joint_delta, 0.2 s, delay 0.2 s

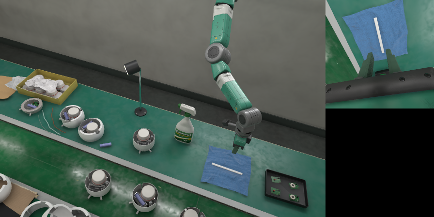R joints -4 49 -59 46 41 -80 132, 539 258 189, 0 0 -100, -100 0 0, 30. Torso joints 397. Base. Camera 1326 122 1140, -67 -21 -71, -35 93 6

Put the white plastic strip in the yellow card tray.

R497499504493498504497500 T455
